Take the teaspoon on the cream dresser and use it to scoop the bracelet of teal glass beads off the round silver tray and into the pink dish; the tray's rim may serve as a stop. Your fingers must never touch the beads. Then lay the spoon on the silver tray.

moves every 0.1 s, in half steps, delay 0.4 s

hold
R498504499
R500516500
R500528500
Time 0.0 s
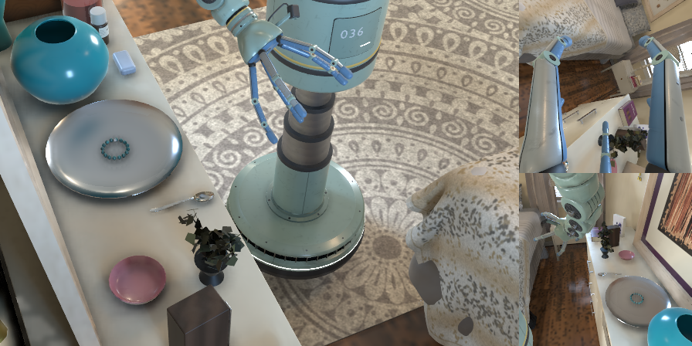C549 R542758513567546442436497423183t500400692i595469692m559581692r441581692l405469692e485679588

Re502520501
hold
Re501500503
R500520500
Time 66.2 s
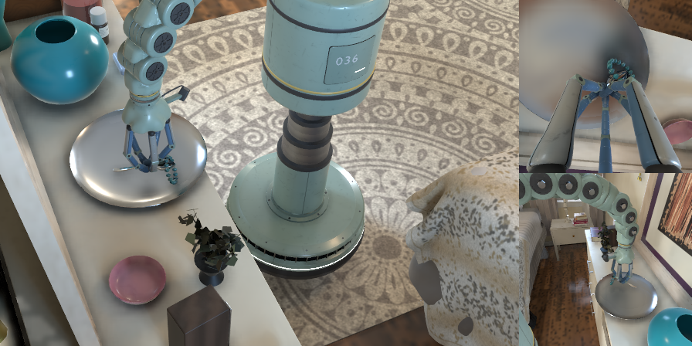C549 R461812518501600498470498405000t500497690i491503680m503504690r495507693l491497693e491700547

Rt500512495i518494509m492489494r510487493l516505493
R500498500
R500496500
Rt500503499i506498506m498498499r503496500l503501500
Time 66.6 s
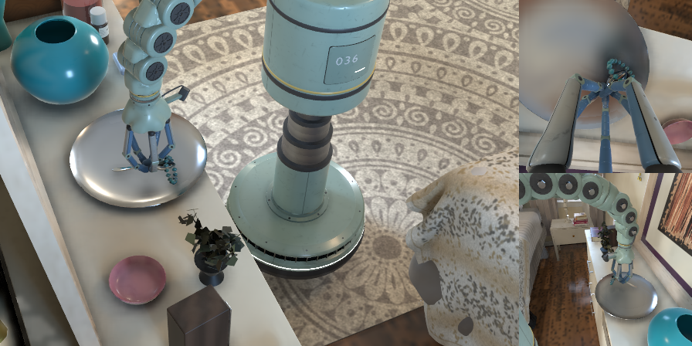C549 R461812518501600498470498405000t500497689i490503680m502503689r494508692l491497692e491700547

R500496500t500505498i507498506r504495499
R500492500t500508496i508497506m498497498r506492498
R500488500501500503500t500510495i512496507r508489495l506502497
R500486500t500511495i515495508m496494496r509487493l509503495
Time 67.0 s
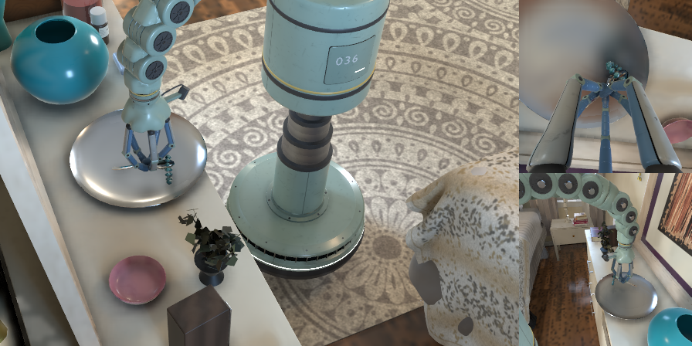C549 R461811519501600498470498405000t500497690i491503679m502503689r495507692l492497692e491700547

R503482499501500503500t500512494i517494509m493491494l512504494
R502482501501500503500
R502482501501500503500t500504498i507498505m498497498r502497497l505502498
R500486500t500506497i510497507r504495496l508502498
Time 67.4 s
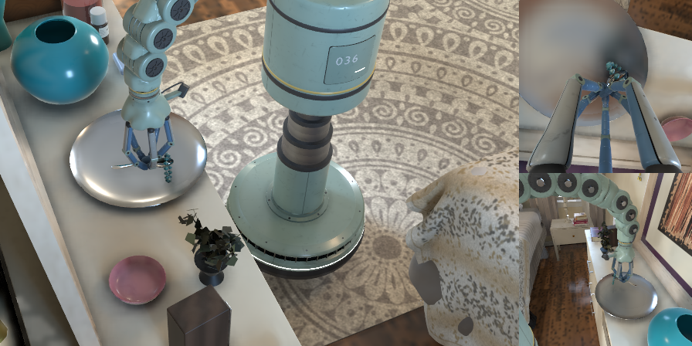C549 R461809518499600498470498405000t500497690i490503680m503504690r495507693l490497693e492698548

Rt500508496i512496508l511503497
Rt500510495i514495508r507491494l514504495
Rt500511495i517494509r508489494
Rt500512494i518494509r510487493l506502497
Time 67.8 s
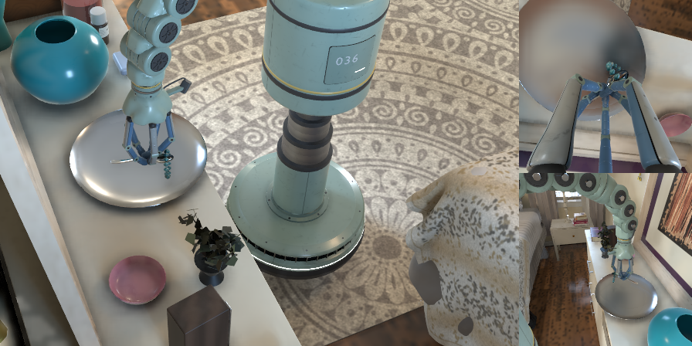C549 R461806518497600498470497405000t500497690i490503680m503503689r494508693l491497693e493694549

hold
R501498496499500502500
R498496492498502503500t500504498i507498506r503496499l505502497
R498494484496504502500t500506497i509497507r504494499l508502496
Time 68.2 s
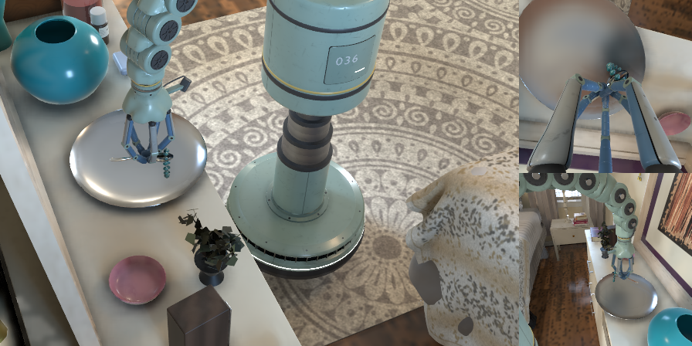C549 R461805518497600498470497405000t500497690i490503680m503504689r494508692l491497693e493694548

R496492478495506504500t500508496i511497507r506492497l510503494
R492490468493506507500t500510495i514495508m497496498r508489495l513504493
R492488458492506509500t500511495i517494509m494492497r509487493l516505493
R488488446491508511500t500513495i518494509m492489495r510486493l517506493
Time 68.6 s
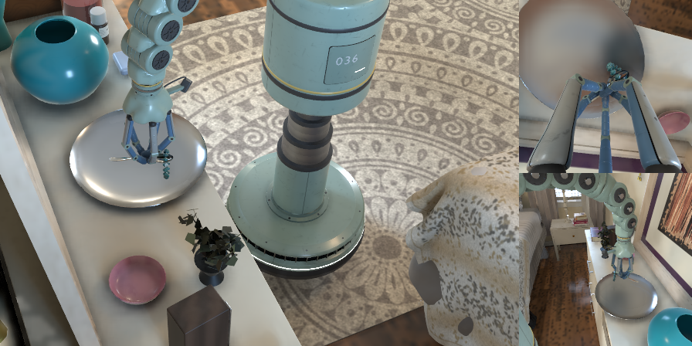C549 R461805517496600497470496405000t500497690i490503680m503504689r494508693l491497693e494694548

R485488437489510509500
R482490430488512511500t500504498i507498505m498497498r502497497l504501499
R479492423488512511500t500505496i509497507r504495496l506502498
R482498418488510511500t500507495i511496507l507502497
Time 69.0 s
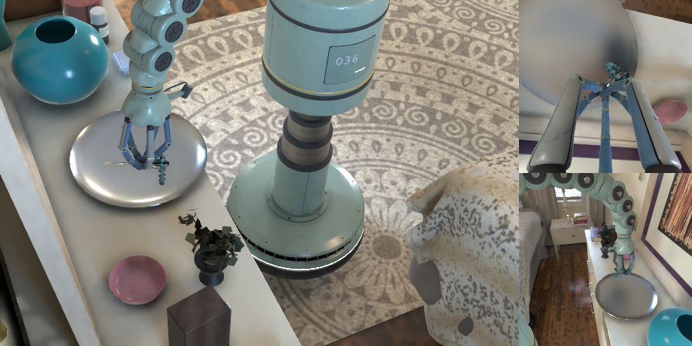C549 R459802509491599492465490407000t500497690i490503680m503504690r495507693l491497692e496694545

R480496415486510510500t500509494i514495508m497496497r506491494l506502498
R481502417486512510500t500511494i517495509m495493495r508489493l508503496e511544462
R480506419486512510500t500512494i518494509m493490493r510487493l511504495
R480510426486512507500t500503499i505498504m498497498r502497499l504501498
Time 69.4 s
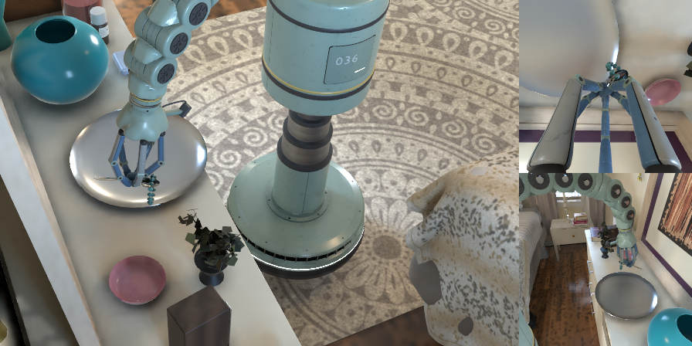C549 R454800493483598486459480411000t500496690i490503680m503504690r494508693l491497693e500699537

R482510433484510506500t500505500i509497507m498497499r504495500l506502498
R483514443486510507500t500508499i510497507r505493499l509503497
R487518455487508506500t500511497i513496508r508489497l507502497e502552489
R491518463487508506500t500512496i516495509m497496498r509487494l510503496
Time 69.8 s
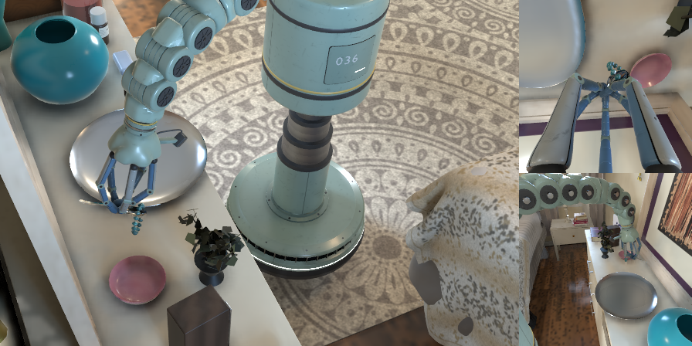C549 R450800475476595479453470417000t500497689i490503680m502503689r495507692l491497692e502712529

R491516474489508505500t500512494i518494509m494492496r509487493l513504494
R493514481492506504500t500513492m492489493r508489494l515505493e496486499
R495512489493504503500
R499504494493502503500t500503497i507498505m498497498r502497497l505501498
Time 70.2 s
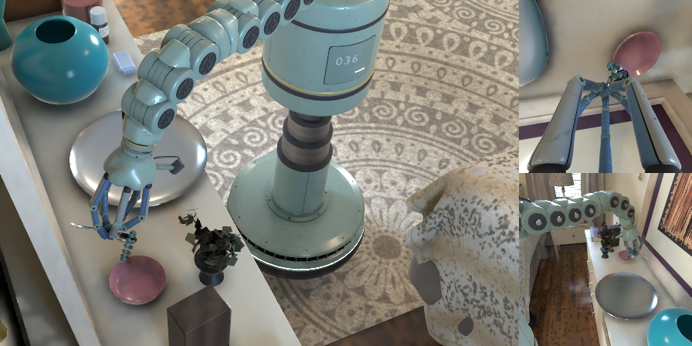C549 R448803465472592473449462422000t500497691i490503681m503504690r495508694l491497693e502724526

R502506494496502502500t500505496i510497507m497496498r501498497l507502497
Rt500507494i512496507m495493496l510503495
Rt500509494i515495508m493490494r503495496l513504494
Rt500511494i518494509m491487492r506492495l514505493
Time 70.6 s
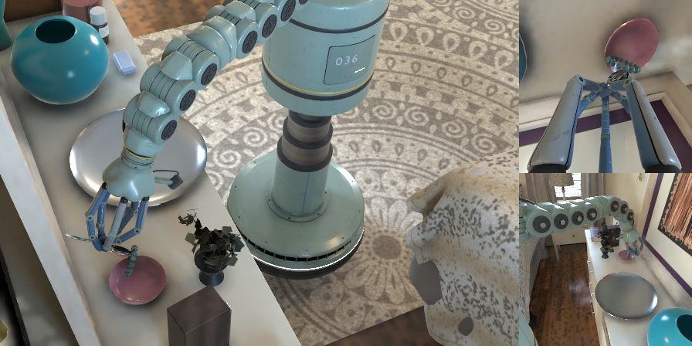C549 R446806460468590469447456428000t500497690i491503680m503503690r495507694l491497693e502725526

R500500500t500513495m489485491r508489494l516505492
R501500503
R501498513t500504500i506498506m497496498r503496499l502501499
R502496526504500498500t500506499i507498506m496495497r505493499
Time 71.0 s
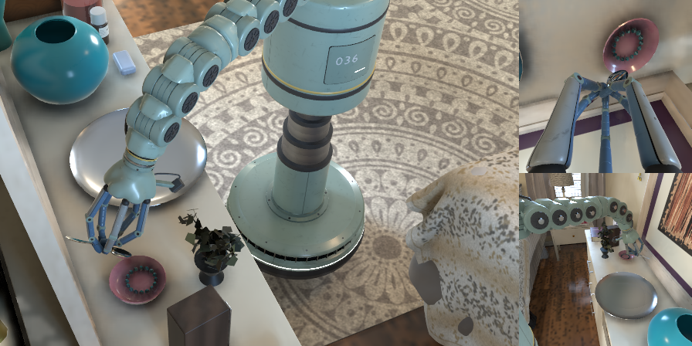C549 R446806460467589468447455428000t500496689i490503680m502503689r494508692l491497692e502724526

R507496541507500497500t500508498i508497506m495493496r507491498
R508494549507500497500t500510496i512496507m493491494r508489496l505502498
R511496563508500498500t500511495i515495508m492489492r510487494l509503497
R510494572508502498500t500512494i517494509m491487492r510486493l512504496
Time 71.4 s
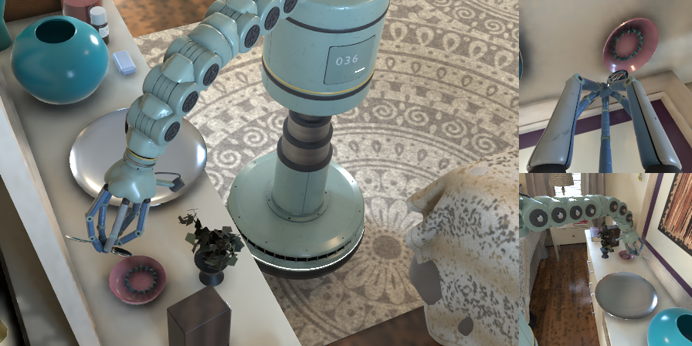C549 R446806462467589468447455428000t500497690i490503680m502503690r494508692l491497692e502720527

R512496583509502497500
R515498592511500495500t500503497i507498506m498497499r502497497l505502498
R514498598512500496500t500505495i510497507l508502496
R515502604512502496500t500507494i512496508l510503495
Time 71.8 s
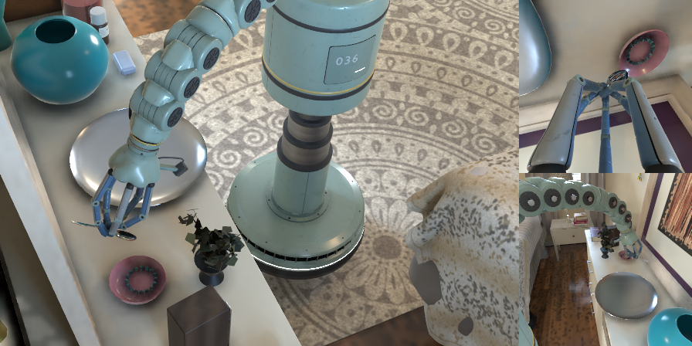C549 R448805473468591472447458426000t500497691i490503680m502503689r495507694l491497693e502707532

R515508604512502496500t500509494i516495509m498497498r504495496l512504494
R511510602512500496500t500512494i518494509m497496497r506492495l515505493
R510516593512500496500t500514495m495493495r507490494l517505492
R508518585511502495500
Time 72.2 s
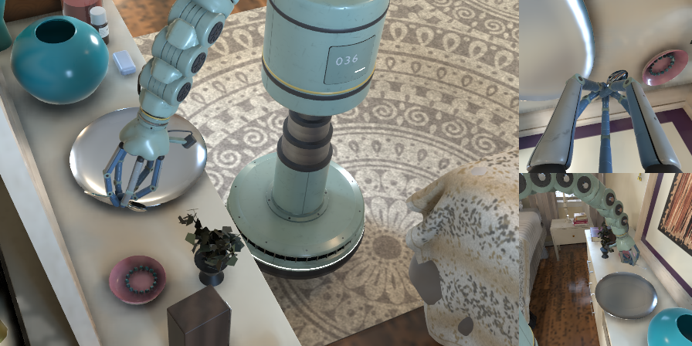C549 R452805493469592478446464424000t500496689i490503680m502503690r494508693l491497693e500696542

R509524573509502497500t500504500i507498506m498497499r503496499l504501499
R506526559509500497500t500506498i509497506r505493498
R508528549509500497500t500508497i511497507r507490498l503501499
R505526535508500498500t500510495i514495508m497496497r509488495
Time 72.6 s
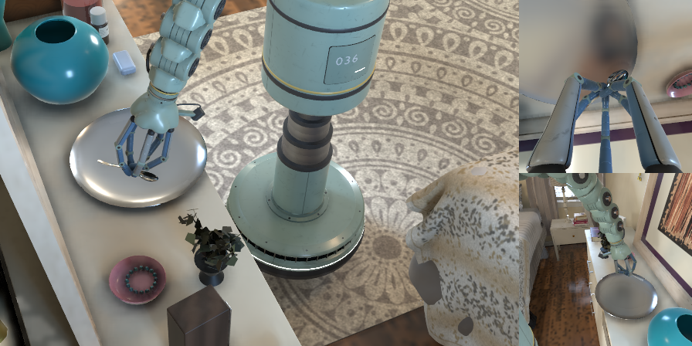C549 R455808514470594484445470422000t500497689i491503680m503503689r494508692l491497692e498691551

R503524524507502497500t500512495i517495509m497497498r510486494l508502497
R502522516504502498500t500513493i518494509r510486492l511504495
R501518510503500499500
R501512506503500499500
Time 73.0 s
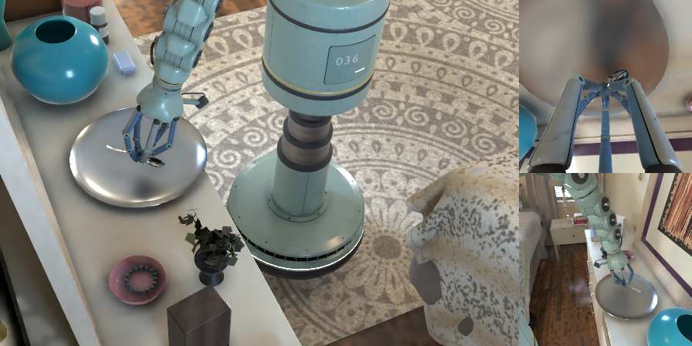C549 R457813526472595490445475420000t500497691i490503681m503504690r494508694l490497693e497693553

Rt500503499i505498504r502498498l503501499
Rt500505497i509497506r503497496l506502497
Rt500507496i511496507l509503496
Rt500509494i514496508r504494495l513504494
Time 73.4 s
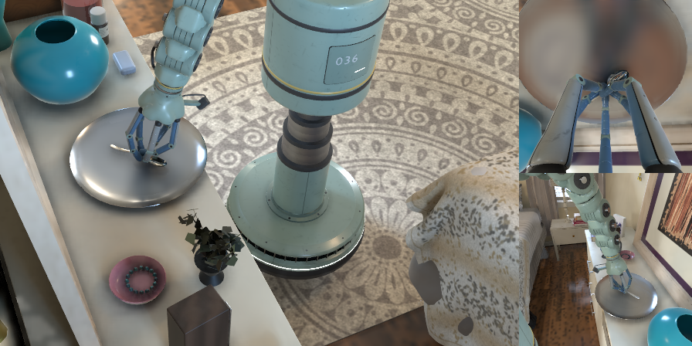C549 R457818530473596493444478420000t500497690i491503680m503504690r495507693l491497693e496696552

Rt500511494i516495508r507491494l515505492
R500502500t500513494i518494509r509488494l518506492
Rt500514494r510487494l518506492
R500502500t500504499i507498506r503496500l503501499
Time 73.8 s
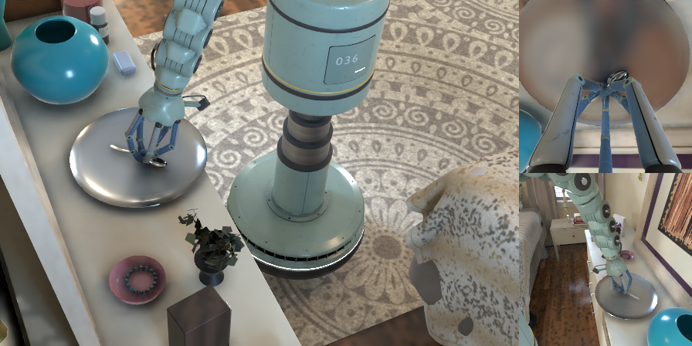C549 R457818530473596494444479420000t500496690i490503680m503504690r494508692l491497693e496696552

Rt500506498i508497506r505493499
R500502500t500508497i509497507r507491498
R499504502t500508497i513496508r509488496l505502498
R493504503t500509496i515495508r510486493l509503497
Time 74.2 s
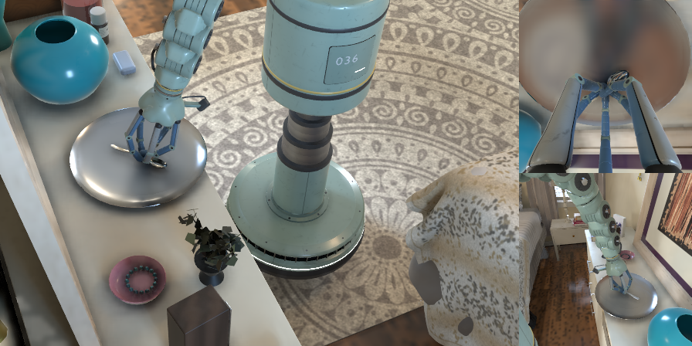C549 R457818530473596494444479420000t500497690i491503680m503504690r494508692l492497692e496696552

R489502505t500510495i518494509r509488493l511504496
R483502508
R476504510
R469504513
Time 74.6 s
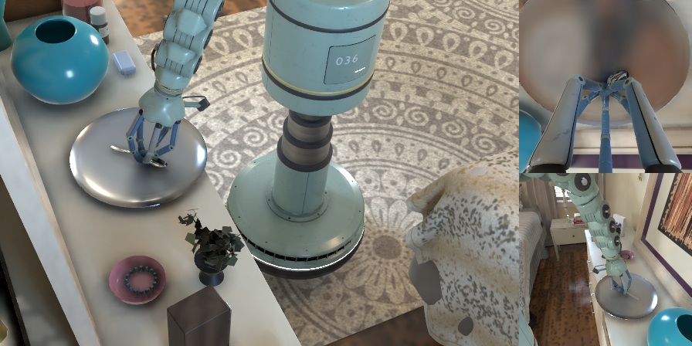C549 R457818530473596494444479420000t500497690i490503680m503504690r495507694l491497692e496696552

R466504515
R467504517
R468504515
R472504513
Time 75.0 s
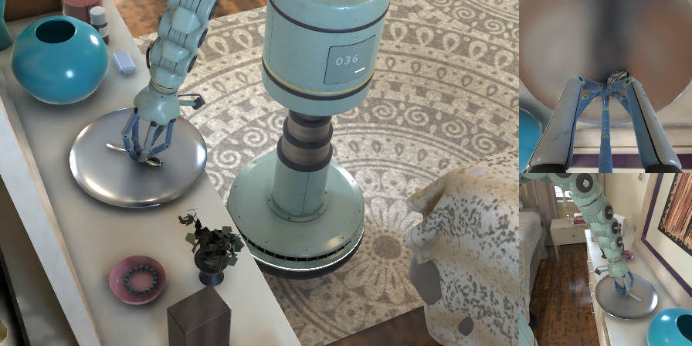C549 R453818531473596493444479420000t500497690i491503680m503504690r495507694l491497692e492697555

R477504509
R486504507
R492504504
hold
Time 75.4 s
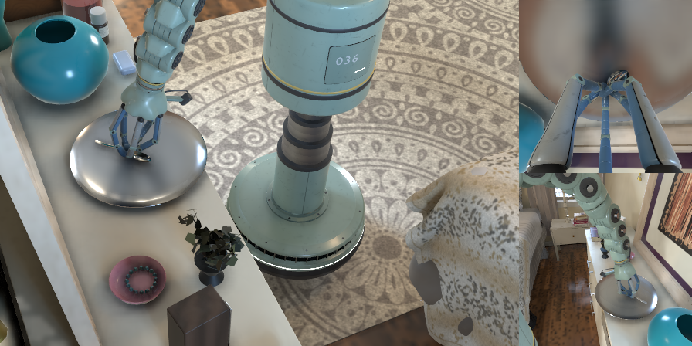C549 R447818534473596494444479420000t500497690i491503680m503504690r495507694l491497692e488698558

R499504502
Rt500503499i505499504r502498498l503501499
Rt500505497i508497506r502497496
R503504499t500508496i510497507
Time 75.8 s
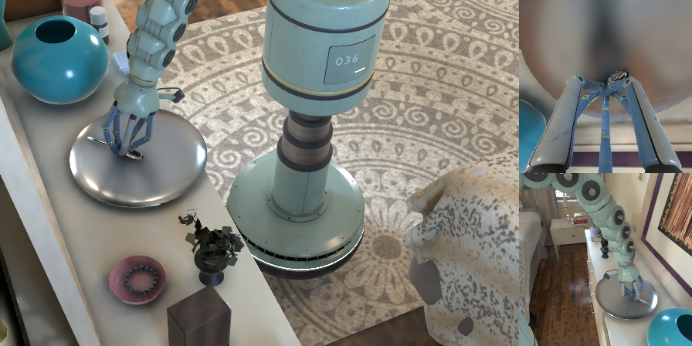C549 R444818535473596493444479420000t500497690i491503680m503504690r495507694l491497693e486699559

R511500498t500505497i512496507r504495495l507502497
R523498494t500506497i515495508r506491495l510503496
R539498485t500509496i517494509m495494496r509488494l509503497
R548498479t500511495i518494509r509487495l505502498
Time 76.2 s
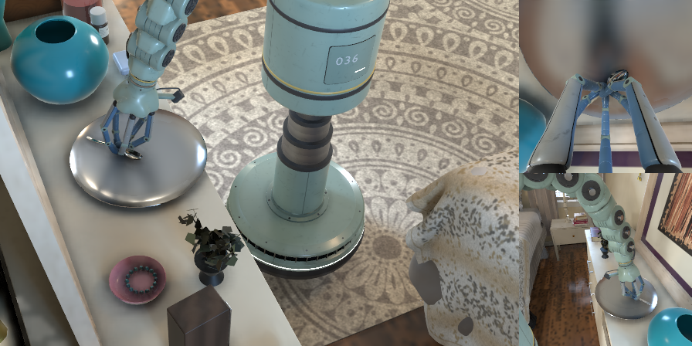C549 R443818535473596494444479420000t500496690i490503680m503504690r494508693l491497693e486699559

R546500482
R537502488t500504498i507498506m498497498r503496499
R519502493t500507497i508497506r504494498l508503496
R505500496t500509496i510497507r506492497l511504495
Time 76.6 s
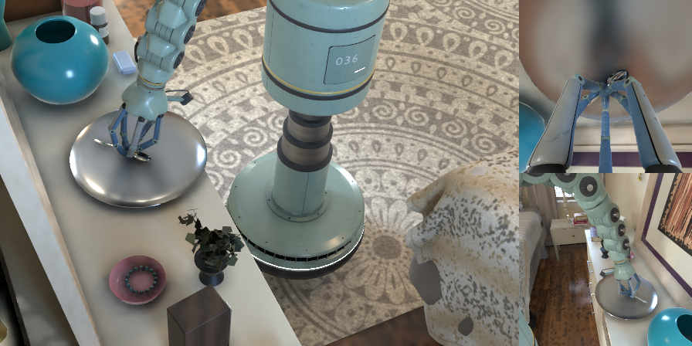C549 R451818532472596493444478420000t500497690i491503680m503504690r494508692l491497693e492697555

Rt500511495i513496508m497496498r508489495l514505493
Rt500513494i516495508r510486492l517505492
Rt500490499i509497504m507509501r495507499l493498499
Rt500493497i507498501l492497499
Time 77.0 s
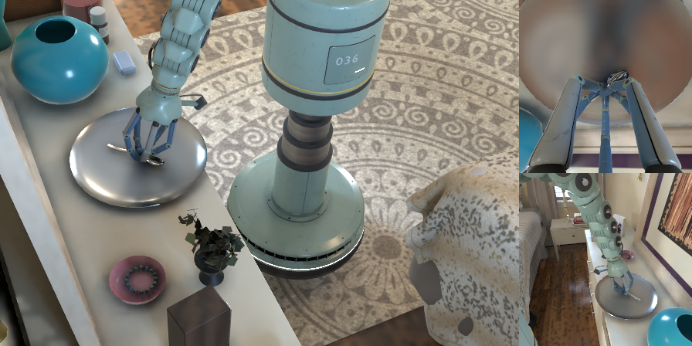C549 R456818531473596494444479420000t500496690i490503680m503504690r494508693l491497693e495696553

Rt500492497i505499499m507510501r495507498l492497498
Rt500486501i497501496m506509502r495508499l491497499
Rt500487504i493502496m504506501r494508501l490497501
Rt500491504r496505502l493498502
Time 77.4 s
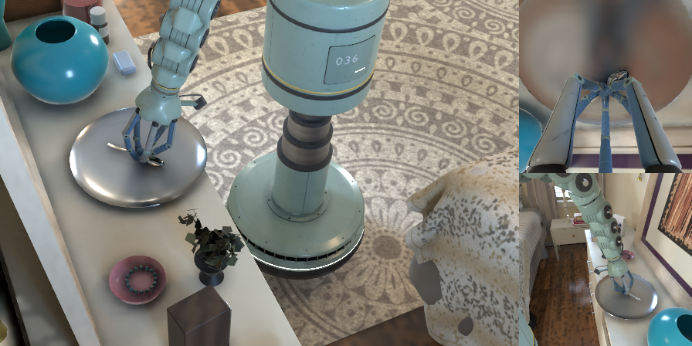C549 R456818531473596494444479420006t500494689i492503680m505507690r493510692l489496692e495696553

Rt500494504i496501500r499502501l498499501
Rt500493504
Rt500490505
Rt500488505
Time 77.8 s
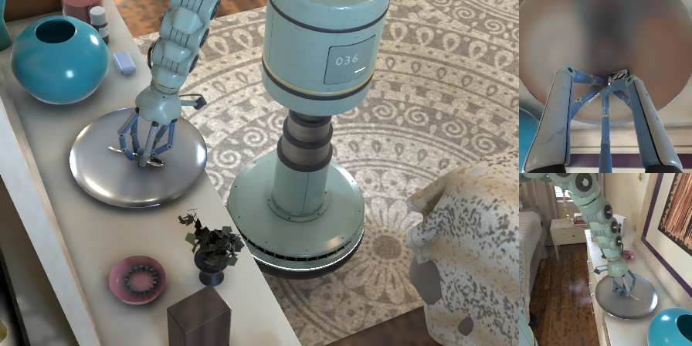C549 R456818530473596493444479420032t500481689i490503677m513518692r485521692l476492692e495696553

Rt500487504
Rt500486503
Rt500485502
Rt500486501
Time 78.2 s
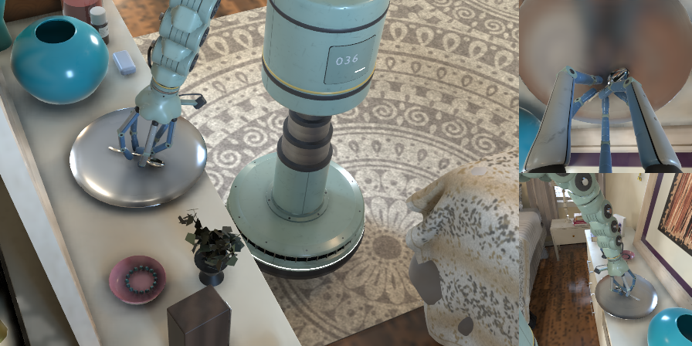C549 R456817530473596493444479420033t500480692i488504678m513518692r485520692l476492692e495696553

R502502504t500488500
R503494502t500491501
R507482500t500499501
R512470496t500509500
R525464488503502499500t500509500
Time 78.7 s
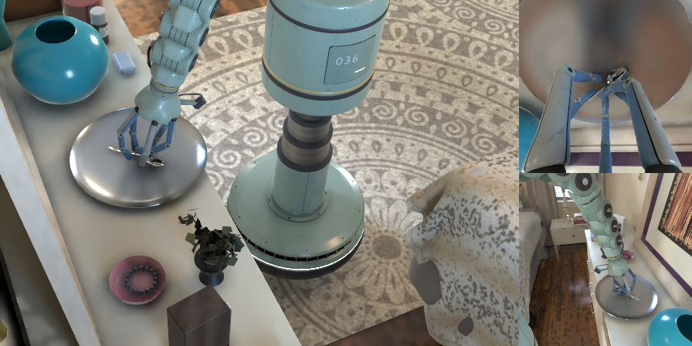C549 R455817530473596493444479420036t500475691i488504678m513518692r485520692l476492692e495695553

R542466477505504496500r500500499
R562476469506504494500t500502500
R579486464506504494500
R592496463506504494500
